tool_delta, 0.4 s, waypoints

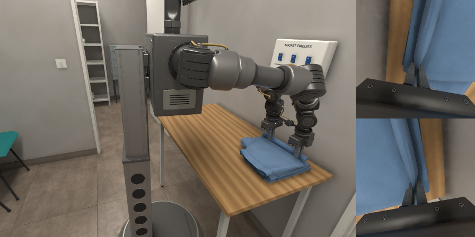R 616 530 769, 15 99 6, 92 -17 37, 7. L 552 530 935, 16 99 6, -91 17 -37, 7. Base. Camera 1397, 1 41 91, 100 -3 0

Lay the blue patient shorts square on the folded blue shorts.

R499505499499500500499 L500495499500500500498 B500500500
